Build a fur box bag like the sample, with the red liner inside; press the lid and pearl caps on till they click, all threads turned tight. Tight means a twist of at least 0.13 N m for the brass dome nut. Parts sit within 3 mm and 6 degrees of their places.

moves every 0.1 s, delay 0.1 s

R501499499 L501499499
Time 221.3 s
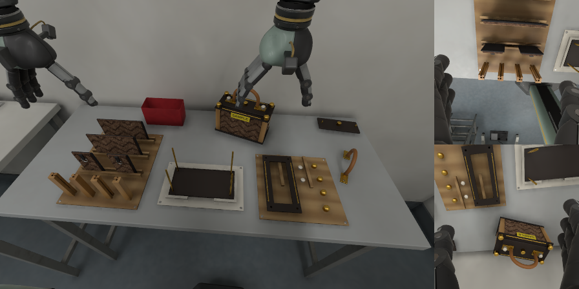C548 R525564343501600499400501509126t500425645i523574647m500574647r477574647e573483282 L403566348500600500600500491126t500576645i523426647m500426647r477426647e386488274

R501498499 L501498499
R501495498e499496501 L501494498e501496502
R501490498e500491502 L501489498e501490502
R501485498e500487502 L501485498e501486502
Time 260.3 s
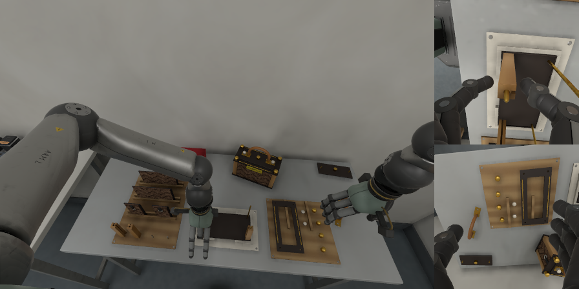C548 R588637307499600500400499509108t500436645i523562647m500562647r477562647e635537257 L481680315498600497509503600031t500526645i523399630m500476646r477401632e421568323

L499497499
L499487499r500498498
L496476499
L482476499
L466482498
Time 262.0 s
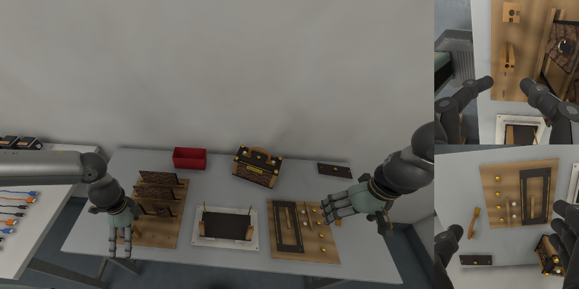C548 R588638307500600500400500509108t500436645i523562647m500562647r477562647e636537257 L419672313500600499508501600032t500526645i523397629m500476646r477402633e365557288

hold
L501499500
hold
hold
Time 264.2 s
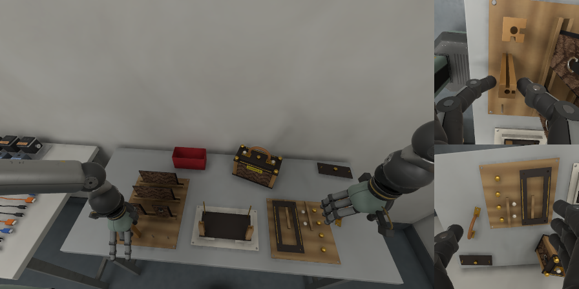C548 R588637307500600500400500509108t500436645i523562647m500562647r477562647e636537257 L418681313500600500507500600023t500521645i523397629m500480647r477402633e366561289

Lt500495500m500506500
Lt500495500m500506500
Lt500496499m500507498
Lt500489495i500503502m500518491r500498498
L500500499t500482491i500506505m500528484r500501501
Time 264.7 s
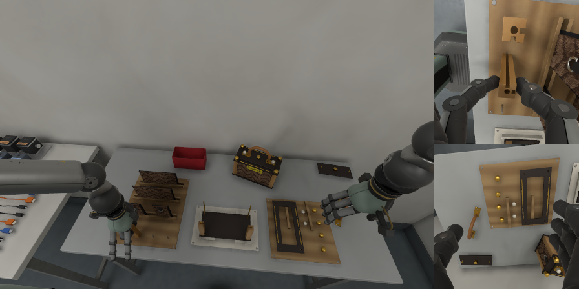C548 R588637307500600500400500509108t500436645i523562647m500562647r477562647e636537257 L418681313500600500507500600015t500517646i523397629m500485648r477402633e366561289

Lt500480490i500506505m500531483r500504503
Lt500479490i500506505r500505503
Li500506505r500505503
Li500507505r500507504
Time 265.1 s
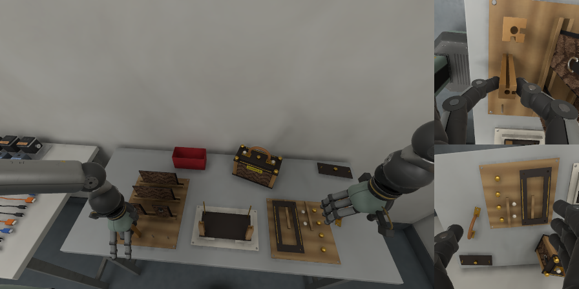C548 R588637307500600500400500509108t500436645i523562647m500562647r477562647e636537257 L418681313500600500507500600012t500516644i523404635m500487646r477407637e366561289

Li500507505r500507504
L500492499r500507504
L500478499i500504502r500507504
L500465500i500502501r500507503
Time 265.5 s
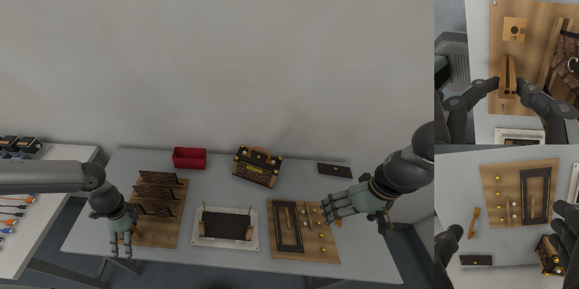C548 R588637307500600500400500509108t500436645i523562647m500562647r477562647e636537257 L418680313500600500507500600012t500516644i523411640m500487646r477415641e366561289

L500455499
L500449499i500503502r500503501e492478490
L502447499499499500500
L511451500499496500500
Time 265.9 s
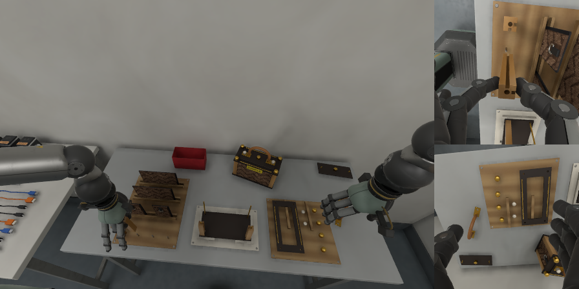C548 R588637307500600500400500509108t500436645i523562647m500562647r477562647e636537257 L419662313500600501507499600012t500516644i523414642m500487646r477422644e362554284

L524461503500490500500
L536475505500485500500i500500499
L542489506499483500500
L544497506499482500500i500501500e536495543
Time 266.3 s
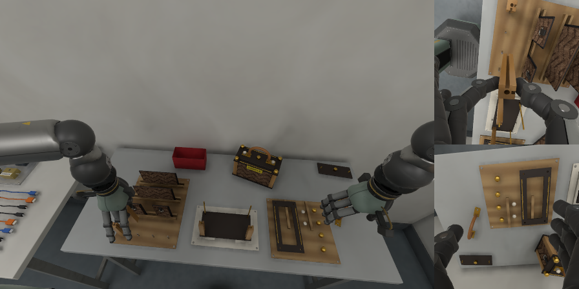C548 R588637307500600500400500509108t500436645i523562647m500562647r477562647e636537258 L430645315500600500490500600012t500516644i523417643m500487646r477422645e368547294

L544500506500482500500i500504502e539496541
L543500505501482500500e538498536
L543499504500482499500e542491533
L543499504500482499500e543490530
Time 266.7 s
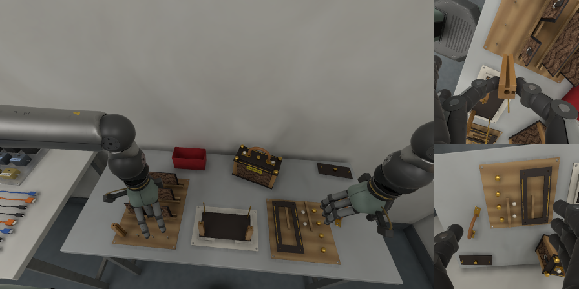C548 R588638307500600500400500509108t500436645i523562647m500562647r477562647e635537257 L449645318500600500464500593012t500516644i523420644m500487646r477422645e386544310

L542499506501482500500i500502501e541498526
L543499505500482500500e541502523
L542499506500482499500e540503519
L542499506500482499500e543497516
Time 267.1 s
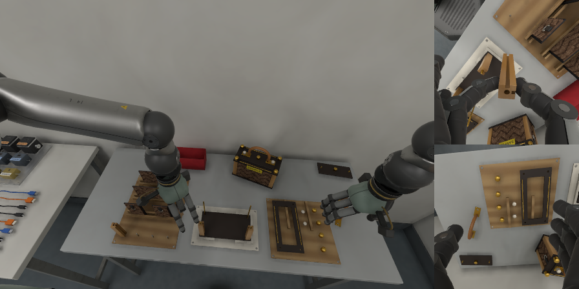C548 R588637307500600500400500509108t500436645i523562647m500562647r477562647e635537257 L466644320499600500443500582011t500516644i523421645m500487646r477422645e400544318

L542500505500482500500e548492514
L542499505500482500500e545497511
L543498505500482499500e542503508
L542500505500482499500
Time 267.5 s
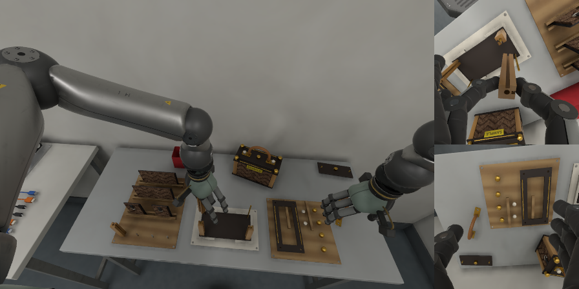C548 R588637306500600500400500509108t500436645i523562647m500562647r477562647e635537257 L485644323499600500423499563011t500516644i523422645m500487646r477422645e419541324

L542500506501482499500e542501504
L541499506501482500500e545493501
L542499506500482500500e544497499
L543499505500482500500
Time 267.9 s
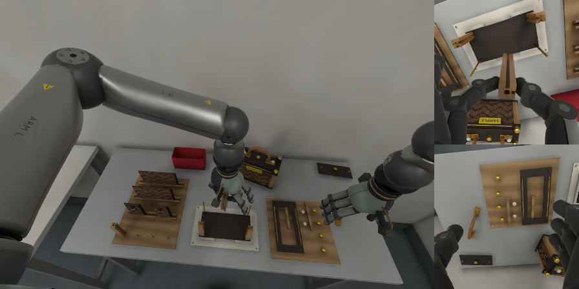C548 R588637307500600500400500509108t500436645i523562647m500562647r477562647e635537257 L504644326499600500408499540011t500516644i523422645m500487646r477422645e438542326

L542498505500482500500e541501495
L536503504500484499500e541499492
L527509504501488499500
L516509502501493499500
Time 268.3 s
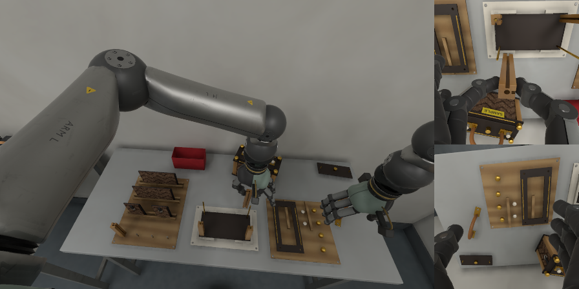C548 R588638307499600500400499509108t500436645i523562647m500562647r477562647e635537257 L522645329499600499401499514011t500516644i523422645m500487646r477422645e455542324

L505505500
hold
L498499499
hold
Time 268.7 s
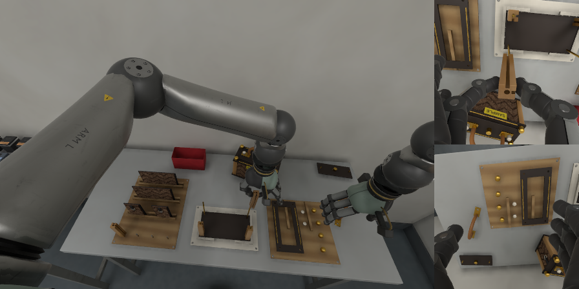C548 R588638307499600500400499509108t500436645i523562647m500562647r477562647e635537257 L526648330500600500400500508011t500516644i523422645m500487646r477422645e460545323

hold
hold
L498500501500499500500
L496502503499499499500
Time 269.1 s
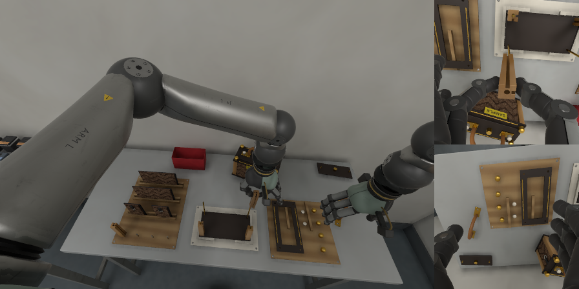C548 R588638307499600500400499509108t500436645i523562647m500562647r477562647e635537257 L526648330500600500400500508011t500516644i523422645m500487646r477422645e460545323

L495503503
L497504501
L499504499
L499504498
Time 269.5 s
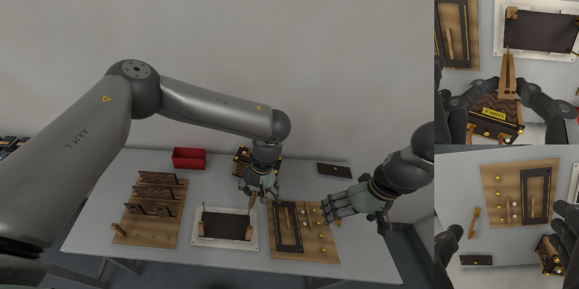C548 R588638307500600500400499509108t500436645i523562647m500562647r477562647e635537257 L526649331501600499400501507011t500516644i523422645m500487646r477422645e459546323

L499504498
hold
hold
hold
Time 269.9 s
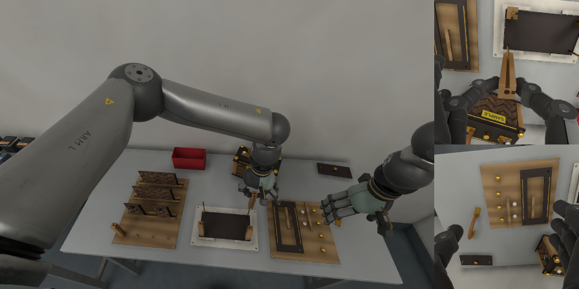C548 R588638307499600500400499509108t500436645i523562647m500562647r477562647e635537257 L525651331500600499400500507011t500516644i523422645m500487646r477422645e459547323

hold
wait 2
L498498499
hold
hold
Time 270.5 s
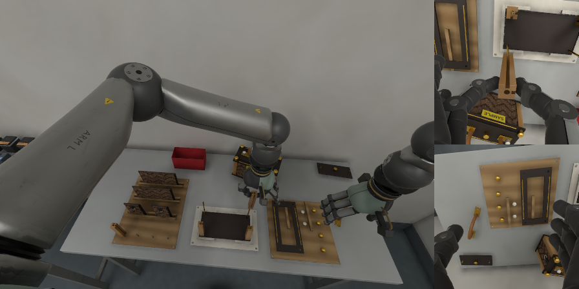C548 R588638307499600500400499509108t500436645i523562647m500562647r477562647e635537257 L525651331500600499400501507011t500516644i523422645m500487646r477422645e459547323

hold
L499513499
L499528499
L499537498
L499540499
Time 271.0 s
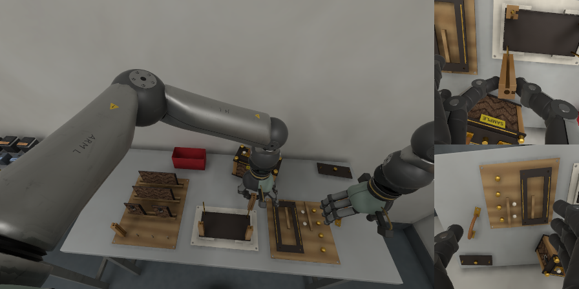C548 R588638307499600500400499509108t500436645i523562647m500562647r477562647e635537257 L525659331500600499400500507011t500516644i523422645m500487646r477422645e461554323

L499541499500500499500e510525495
L499536499
L498525499
L499516498
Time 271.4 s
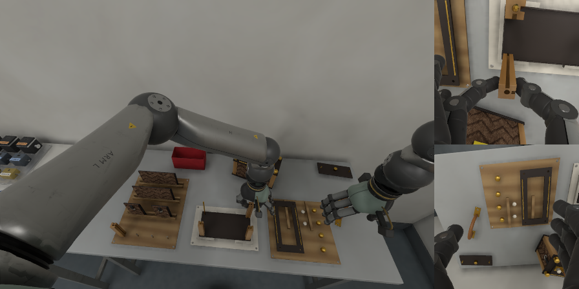C548 R588637306500600500400500509108t500436645i523562647m500562647r477562647e635537257 L525674331501600498400501507011t500516644i523422645m500487646r477422645e464561321

L499507499
hold
hold
Lt500484493m500523489
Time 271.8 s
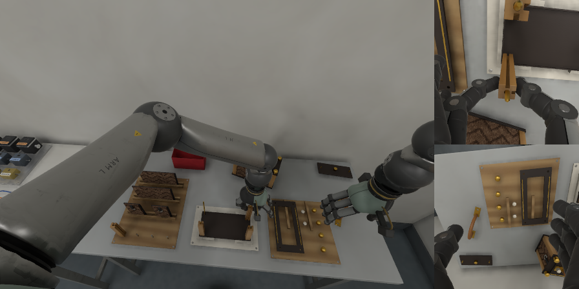C548 R588637307499600500400499509108t500436645i523562647m500562647r477562647e635537257 L525679331501600499400501507012t500516644i523422645m500486646r477422645e464565320

Lt500495498m500508497
Lt500501500m500500501
Lm500499500
Lt500501500
Lm500500499
Lt500503499m500498499
Lt500507500i500492496m500493500r500492496
Lt500508500i500486492m500492500r500484491
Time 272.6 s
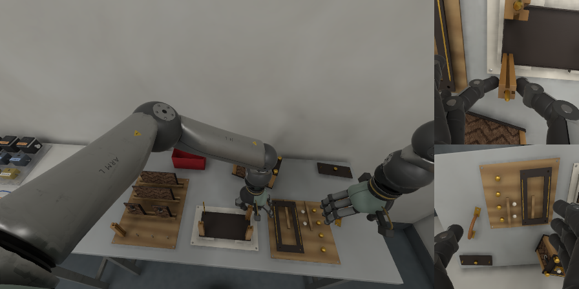C548 R588637307499600500400499509108t500436645i523562647m500562647r477562647e635537257 L525679331501600499400501507018t500519644i523422645m500483646r477422644e464565321

Lt500505500i500486492m500494500r500484490
Lt500502500i500487491r500485490
Li500489491r500490493
Li500491493r500494495
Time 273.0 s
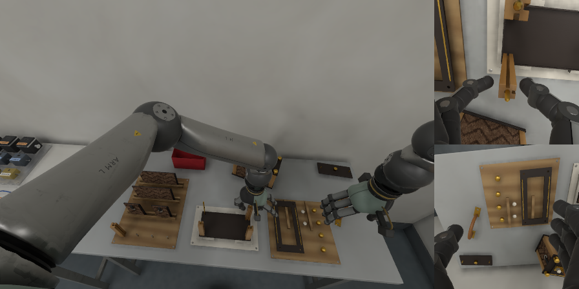C548 R588637307499600500400499509108t500436645i523562647m500562647r477562647e635537257 L525679331501600499400501507031t500525645i523405635m500476646r477402633e464565321

Lr500497498
Li500497498
hold
hold
L498487499
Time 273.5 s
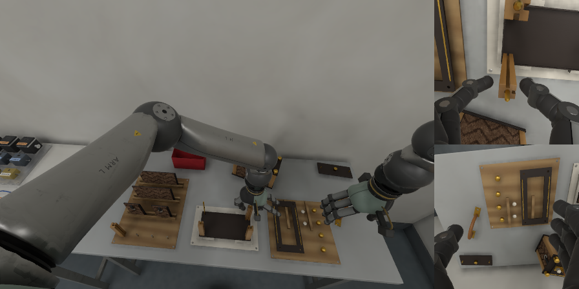C548 R588637307499600500400499509108t500436645i523562647m500562647r477562647e635537257 L525679331501600499400501507031t500525645i523398630m500476646r477398629e464565321

L498473499i500499499
L495463499
L489462497
L471475495i500498498e473480509
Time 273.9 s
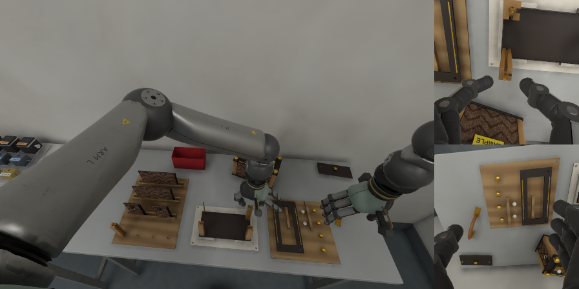C548 R588637307499600500400499509108t500436645i523562647m500562647r477562647e635537257 L523665331501600499400501507031t500525645i523399631m500476646r477398629e459556323

L453491493e459486509
L445499492
L444500493
L445499492
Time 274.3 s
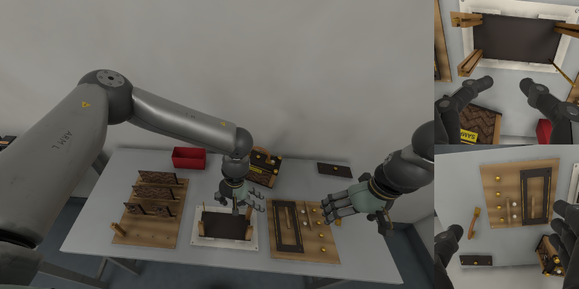C548 R588637307499600500400499509108t500436645i523562647m500562647r477562647e635537257 L505662328501600499400501507031t500525645i523399631m500476646r477398629e444552326

L445499492500500501500
L446500492e455492495
L446500491e454493492
L444500492e452495489
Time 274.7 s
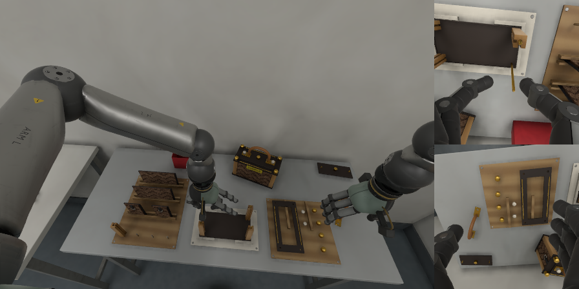C548 R588637307499600500400499509108t500436645i523562647m500562647r477562647e635537257 L481663325501600499400501507031t500525645i523399631m500476646r477398629e423550326

L445500492
L444499492e445504479
L444500492
L444500492
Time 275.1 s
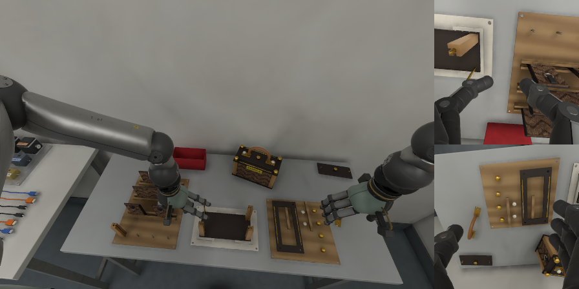C548 R588638307499600500400499509108t500436645i523562647m500562647r477562647e635537257 L458663322501600499400501507031t500525645i523399631m500476646r477398629e400549318

Re499500503 L446499492e450506466
L445499491500500501500e450506461
L445500492e454507457
L445500493e460508454
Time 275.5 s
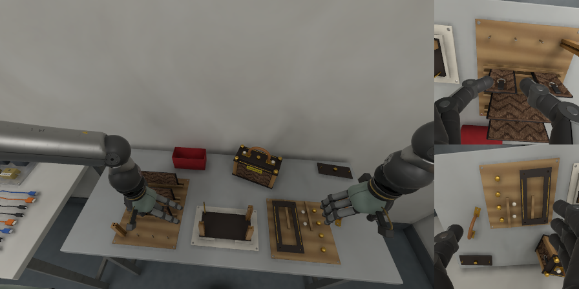C548 R588638307499600500400499509108t500436645i523562647m500562647r477562647e636538257 L434663318501600499400501508031t500525645i523399631m500476646r477398629e377551303

L445500492501501501500e465502454
L445501492
L449504492
L463514494e487509472
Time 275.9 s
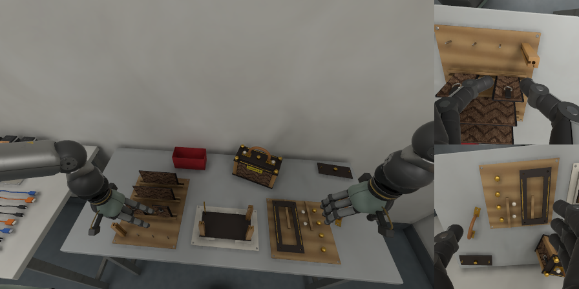C548 R588637307499600500400499509108t500436645i523562647m500562647r477562647e636538257 L410663315501600500400501508031t500525645i523399631m500476646r477398629e361552282

L480523496
L492517499
L499505500
hold
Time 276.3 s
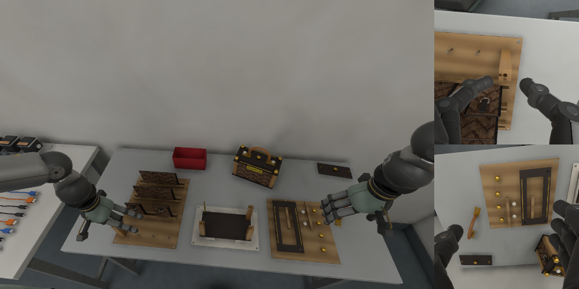C548 R588638307500600500400500509108t500436645i523562647m500562647r477562647e636538257 L402671315500600500400500508031t500525645i523399631m500476646r477398629e357556274

hold
L500499498
hold
hold
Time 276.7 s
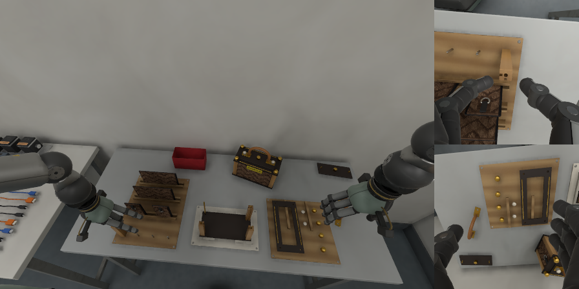C548 R588638307500600500400500509108t500436645i523562647m500562647r477562647e636538257 L402671314500600500400500508031t500525645i523399631m500476646r477398629e357556274

L501500499
L502500499
hold
hold
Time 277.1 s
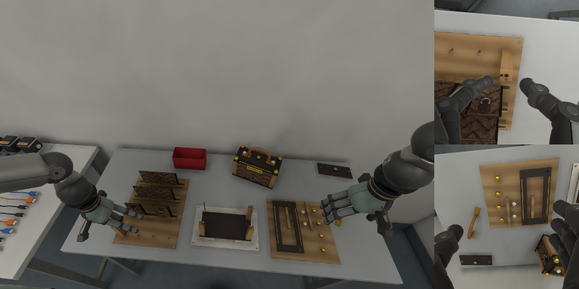C548 R588638307500600500400500509108t500436645i523562647m500562647r477562647e636538257 L403671314500600500400500508031t500525645i523399631m500476646r477398629e357556274

hold
L499509499
L500519500
L500522499
L500518499
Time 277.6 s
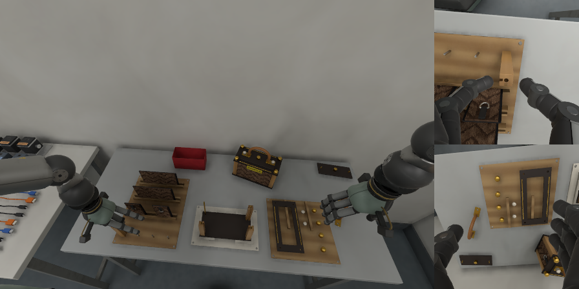C548 R588638307500600500400500509108t500436645i523562647m500562647r477562647e636538257 L403675314500600500400500508031t500525645i523399631m500476646r477398629e358557277

L500511499
hold
hold
hold
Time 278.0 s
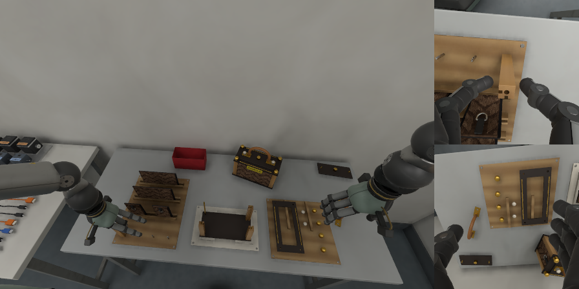C548 R588638307500600500400500509108t500436645i523562647m500562647r477562647e636538257 L403681314500600500400500508031t500525645i523399631m500476646r477398629e359559278

Lt500499500i500498498m500501500
Lt500496500m500505500
hold
Lt500496500i500498498m500505500
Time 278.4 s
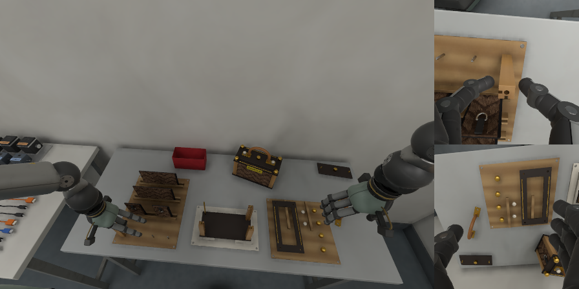C548 R588638307500600500400500509108t500436645i523562647m500562647r477562647e636538257 L403681314500600500400500508027t500523645i523399631m500479646r477398629e359559278

Lt500496500m500505500
Lt500496500m500505500
Lt500496500m500505500
Lt500496500m500505500
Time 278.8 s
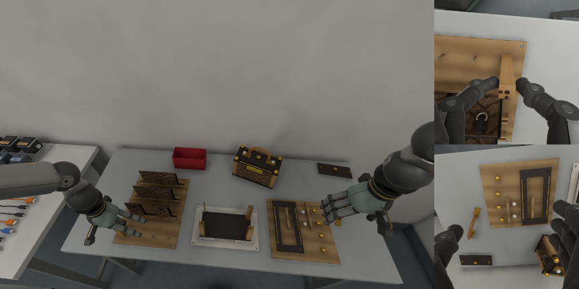C548 R588638307500600500400500509108t500436645i523562647m500562647r477562647e636538257 L403681314500600500400500508016t500518645i523400631m500485647r477398629e359559278

Lt500501500m500501500
Lt500493498i500499499m500512495r500502502
Lt500485494i500502502m500523489r500505504
Lt500480491i500505504m500529484r500506505
Li500507505r500506505
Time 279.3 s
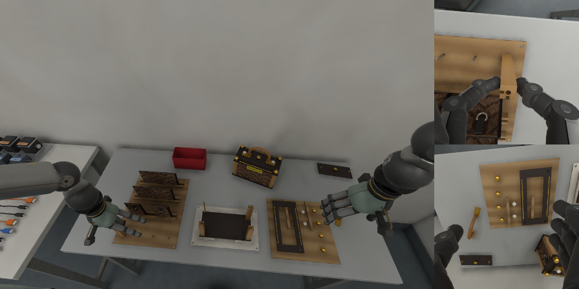C548 R588638307500600500400500509108t500436645i523562647m500562647r477562647e636538257 L403681314500600500400500508013t500517645i523401633m500487646r477400631e359559278

Lt500480491i500507505m500529484r500506505
Li500507505r500506505
Li500507504r500506504
hold
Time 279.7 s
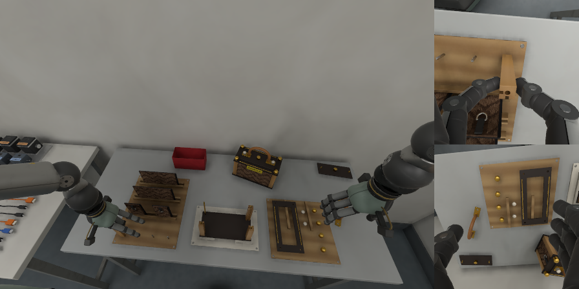C548 R588638307500600500400500509108t500436645i523562647m500562647r477562647e636538257 L403681314500600500400500508011t500516644i523409638m500487646r477407637e359559278

L500497499i500504502r500503502
L500485499i500506503r500505503
L500471499
L500459499
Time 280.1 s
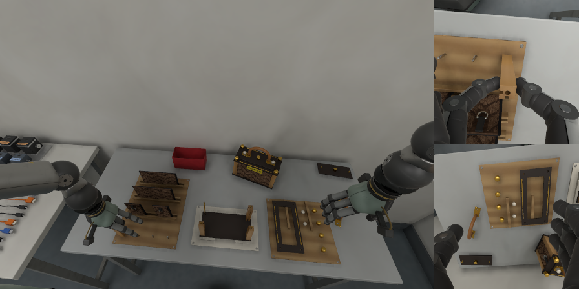C548 R588638307500600500400500509108t500436645i523562647m500562647r477562647e636538257 L403676314500600500400500508011t500516644i523417643m500487646r477413641e358557275

L500451499i500504502r500502501
L501447500
L504448500499502500500r500502501
L514457502499507500500
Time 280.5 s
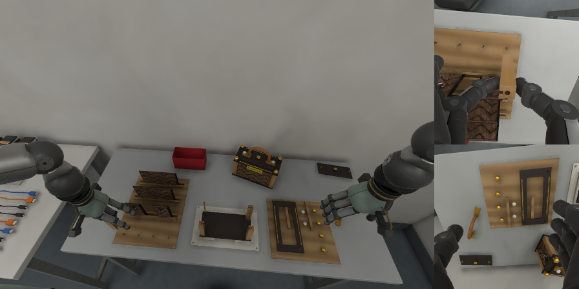C548 R588638307500600500400500509108t500436645i523562647m500562647r477562647e636538257 L403655315501600500400500509011t500516644i523421645m500487646r477416643e354552268

Re499501502 L524468505499513500500e508488520
L530482507499517500500r500502501
L532493508500518501500
L532500506500518500500
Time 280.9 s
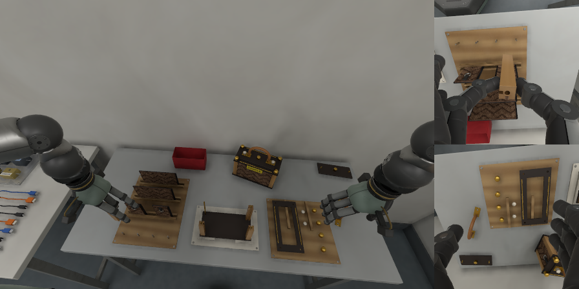C548 R588638307500600500400500509108t500436645i523562647m500562647r477562647e636538258 L412644317501600500403501526011t500516644i523422645m500487646r477417643e357549275

L532500506500518500500
L531499506500518500500
L532499506500518499500e524493532
L532500506500517499500e524494530
